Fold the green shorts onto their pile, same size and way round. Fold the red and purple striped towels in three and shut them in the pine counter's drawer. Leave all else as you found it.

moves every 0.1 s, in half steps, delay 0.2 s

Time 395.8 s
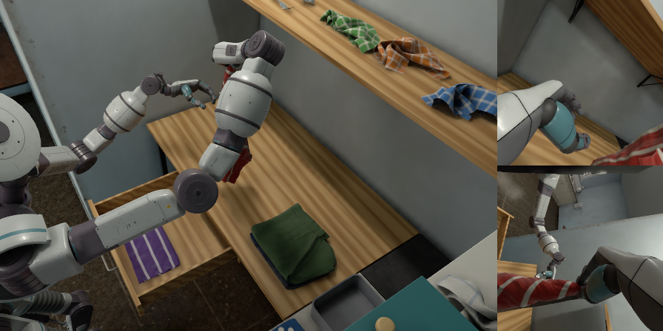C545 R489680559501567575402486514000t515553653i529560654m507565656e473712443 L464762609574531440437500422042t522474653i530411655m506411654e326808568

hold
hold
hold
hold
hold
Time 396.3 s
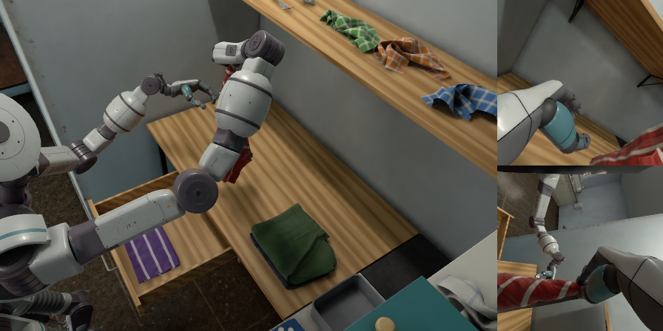C545 R489680559501567575402486514000t515553653i529560654m507565656e473712443 L464762609574531440437500422042t522474653i530411655m506411654e326808568

hold
hold
hold
hold
hold
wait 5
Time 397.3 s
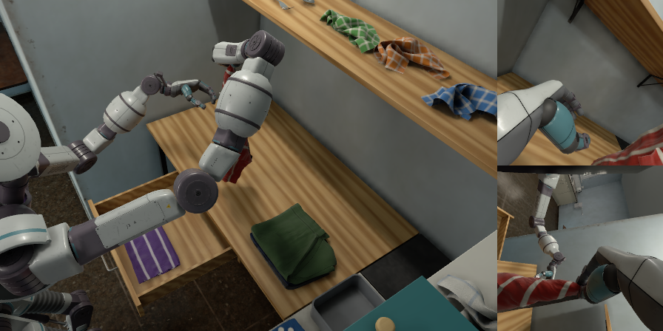C545 R489680559501567575402486514000t515553653i529560654m507565656e473712443 L464762609574531440437500422042t522474653i530411655m506411654e326808568

hold
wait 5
L506492498500508500500t500499500i500501500
L511482495501516502500t500494499i500504499m500502499
R500500500 L517472490504524502500t500498500i500501500m500501500
L522468486505530504500t500494499i500504499m500502499
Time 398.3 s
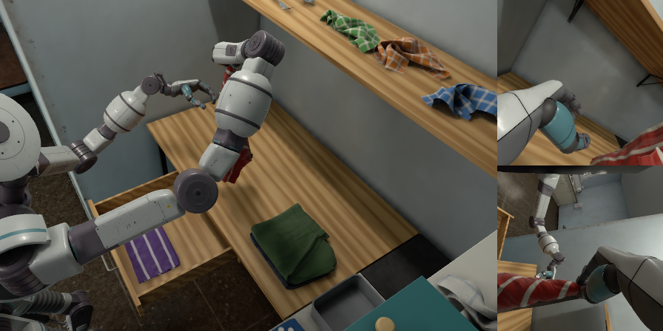C545 R489680559501567575402486514000t515553653i529560654m507565656e473712443 L465761609573531439435500424042t522474653i530411655m506411654e327807568

L526468481505532504500t500502500i500499500m500500501
L525468480505532504500
L526472474505532504500
L524472472505532504500
L526478468506532505500
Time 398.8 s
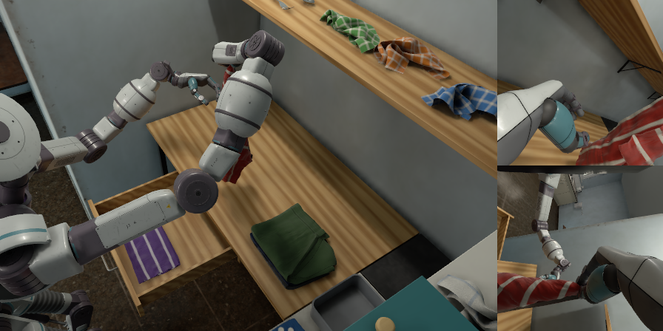C545 R489680559501567575402486514000t515553653i529560654m507565656e473712443 L470754603553535423417501444038t522471653i530413654m506412655e340795574

L526480468505532504500
L527484463507532502500
L525486457507532502500
L524486448507532502500
L522488442506532501500
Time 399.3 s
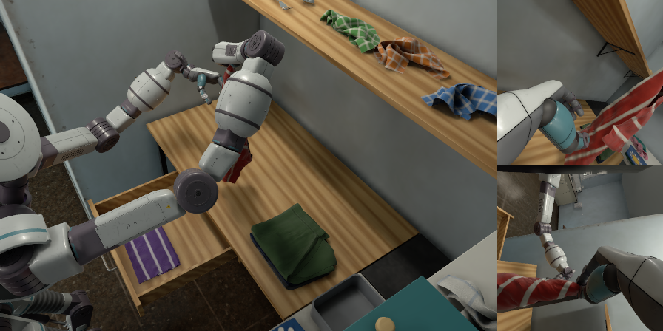C545 R489680559501567575402486514000t515553653i529560654m507565656e473712443 L476748594526541412404500471039t522472653i530413654m506412655e356781576

L517492448506526501500
L512496459503520500500
L505498479503510500500
L501500494
L498498501500500500500
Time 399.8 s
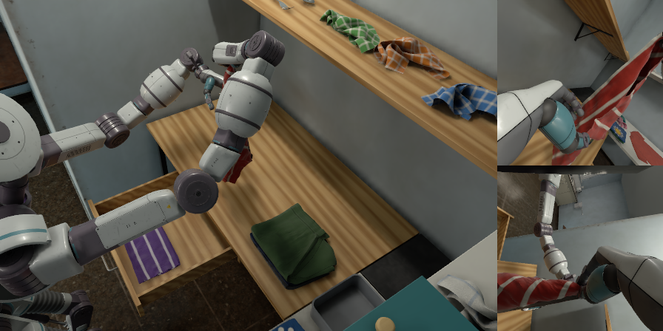C545 R489680559501567575402486514000t515553653i529560654m507565656e473712443 L480745580503545411400500497039t522472653i530413654m506412655e368773573

hold
hold
hold
hold
hold
